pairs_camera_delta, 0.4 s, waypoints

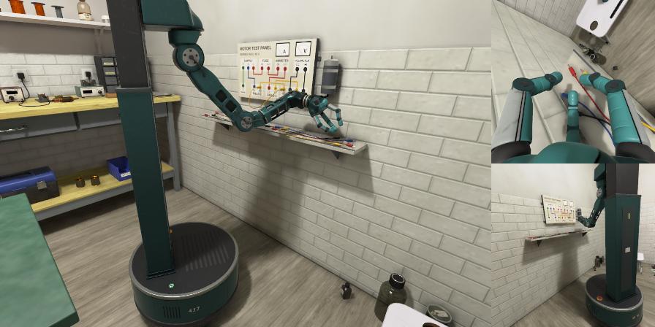R 387 -158 1094, 57 80 -21, -50 53 68, 31, tips 0 -29 153, 18 10 153, -18 11 153. Base. Camera 1133, 1 -93 -37

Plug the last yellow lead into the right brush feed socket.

position x=+0 y=+10 z=+4 rotation rx=-0.4 ry=-0.3 rz=+0.0 grip=-15 thumb thumb_x=+0 thumb_y=+10 thumb_z=+0 index index_x=-1 index_y=-1 index_z=-1 middle middle_x=+1 middle_y=-1 middle_z=-1
